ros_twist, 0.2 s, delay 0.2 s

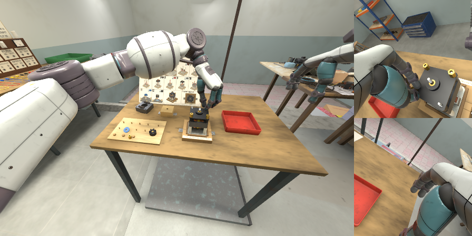R 727 -449 219, -1 0 -100, 100 -5 -1, 90, tips 22 3 153, 34 113 155, 9 113 154. L 729 -90 141, 1 -2 -100, 68 73 -1, 0, tips 22 -50 153, 34 -70 155, 8 -66 154. Base. Head 4 38. Camera 265 7 420, 79 6 -61, 7 -100 0

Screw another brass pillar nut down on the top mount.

right_twist: {linear: {x: 0.000, y: 0.000, z: 0.000}, angular: {x: 0.00, y: 0.00, z: 0.00}}
right_gripper: {position: 0.090}
right_thumb: {thumb_x: 0.000, thumb_y: 0.000, thumb_z: 0.000}
right_index: {index_x: 0.000, index_y: 0.000, index_z: 0.000}
right_middle: {middle_x: 0.000, middle_y: 0.000, middle_z: 0.000}
left_twist: {linear: {x: 0.004, y: -0.004, z: -0.004}, angular: {x: 0.03, y: -0.02, z: -1.55}}
left_gripper: {position: 0.000}
left_thumb: {thumb_x: 0.000, thumb_y: 0.000, thumb_z: 0.000}
left_index: {index_x: 0.000, index_y: 0.000, index_z: 0.000}
left_middle: {middle_x: 0.000, middle_y: 0.000, middle_z: 0.000}
cmd_vel: {linear: {x: 0.000, y: 0.000}, angular: {z: 0.00}}
head: {pan: 0.00, tilt: 0.00}
